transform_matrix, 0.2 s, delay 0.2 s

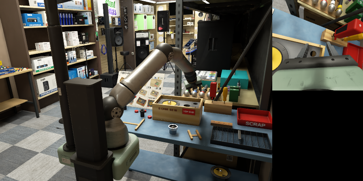R 757 -264 179, 57 -12 -81, 29 -90 34, 62. Base. Camera -688 -463 655, 86 40 -31, 40 -91 -4
matrix: 0.768 0.289 0.571 0.757 0.426 -0.897 -0.119 -0.264 0.477 0.335 -0.812 0.179; gripper: 0.062
base: 0.000 0.000 0.000

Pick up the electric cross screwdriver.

matrix: 0.652 -0.083 0.753 0.792 0.003 -0.994 -0.112 -0.352 0.758 0.076 -0.648 0.166
